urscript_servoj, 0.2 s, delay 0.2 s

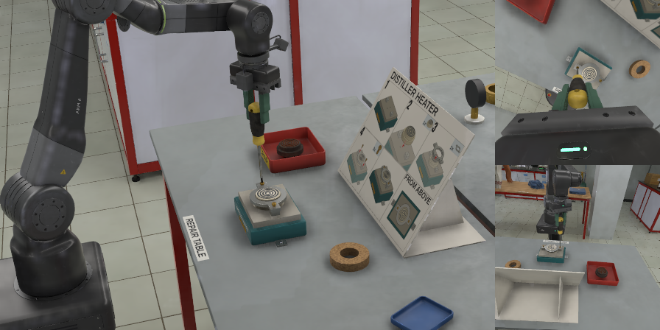R joints -22 31 71 0 79 168, 566 132 251, 0 -1 -100, 55 -83 1, 31. Torso joints 421. Base. Camera 162 -1527 1007, 19 87 -46, 96 -25 -7
servoj([-0.3825, 0.5335, 1.2409, -0.0064, 1.3718, 2.9374])
rq_move(183)
set_torso([0.421])
set_base([0.000, 0.000, 0.0000])

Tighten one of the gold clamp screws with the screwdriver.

servoj([-0.3850, 0.5218, 1.2391, -0.0064, 1.3769, 2.3127])
rq_move(255)
